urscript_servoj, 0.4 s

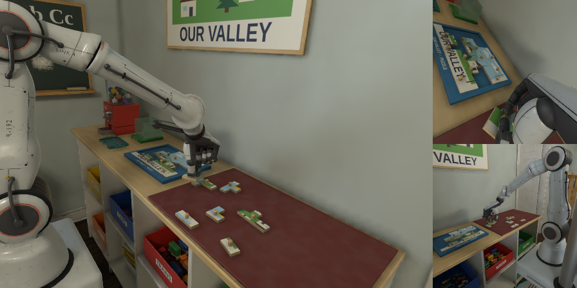R joints 7 1 120 29 42 -79, 571 42 59, 0 -1 -100, 83 56 -1, 0, tips 24 52 154, 26 80 156, 10 64 89, -14 61 79, -32 59 72. Torso joints 355. Base. Camera 50 -639 479, 63 70 -33, 75 -65 5
servoj([0.1136, 0.0096, 2.0991, 0.5020, 0.7386, -1.3829])
rq_move(255)
set_thumb([0.024, 0.052, 0.154])
set_index([0.026, 0.080, 0.156])
set_middle([0.010, 0.064, 0.089])
set_ring([-0.014, 0.061, 0.079])
set_little([-0.032, 0.059, 0.072])
set_torso([0.355])
set_base([0.000, 0.000, 0.0000])

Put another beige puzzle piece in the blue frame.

servoj([0.0445, 0.1775, 1.9045, 0.4815, 1.0501, -1.8232])
set_thumb([0.025, 0.057, 0.152])
set_index([0.027, 0.075, 0.154])
set_middle([0.009, 0.064, 0.089])
set_little([-0.031, 0.059, 0.072])
